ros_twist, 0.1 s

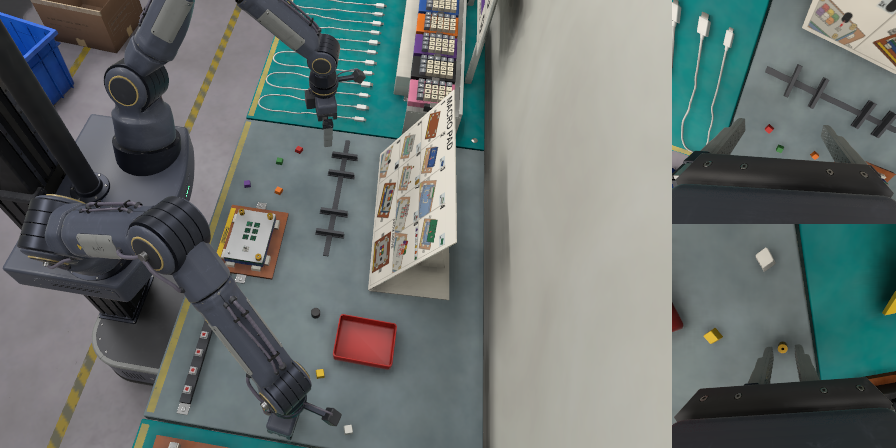R 535 -401 829, 0 0 -100, -13 -99 0, 30. L 477 298 927, 1 0 -100, 34 -94 0, 110. Base. Camera 636 -608 1912, -7 53 -85, 99 16 2

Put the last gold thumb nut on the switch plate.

right_twist: {linear: {x: 0.005, y: 0.003, z: -0.039}, angular: {x: 0.00, y: 0.00, z: 0.00}}
right_gripper: {position: 0.030}
left_twist: {linear: {x: 0.000, y: 0.000, z: 0.000}, angular: {x: 0.00, y: 0.00, z: 0.00}}
left_gripper: {position: 0.110}
cmd_vel: {linear: {x: 0.000, y: 0.000}, angular: {z: 0.00}}
